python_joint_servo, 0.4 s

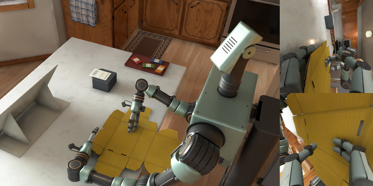R joints 9 1 99 48 -108 97, 441 -79 955, -9 70 -71, 10 -70 -70, 41, tips 0 -34 146, 12 24 145, -12 24 145. L joints 21 6 66 85 -81 75, 571 64 988, 19 -96 -19, -20 -23 95, 62, tips 0 39 145, 12 -38 146, -12 -43 147. Torso joints 814. Base. Camera 58 787 2073, 27 -69 -67, -91 -41 4
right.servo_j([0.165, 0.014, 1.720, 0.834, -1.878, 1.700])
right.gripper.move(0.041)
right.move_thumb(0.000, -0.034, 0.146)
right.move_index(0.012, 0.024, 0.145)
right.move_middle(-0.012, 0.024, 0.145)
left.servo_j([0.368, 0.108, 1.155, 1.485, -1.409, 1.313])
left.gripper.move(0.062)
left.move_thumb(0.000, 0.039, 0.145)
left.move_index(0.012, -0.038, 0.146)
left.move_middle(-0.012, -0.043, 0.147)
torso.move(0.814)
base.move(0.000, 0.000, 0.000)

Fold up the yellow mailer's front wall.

right.servo_j([0.158, 0.016, 1.683, 0.849, -1.852, 1.679])
right.gripper.move(0.066)
right.move_index(0.012, 0.049, 0.148)
right.move_middle(-0.012, 0.049, 0.148)
left.servo_j([0.375, 0.107, 1.150, 1.482, -1.410, 1.317])
left.gripper.move(0.045)
left.move_middle(-0.012, -0.029, 0.146)
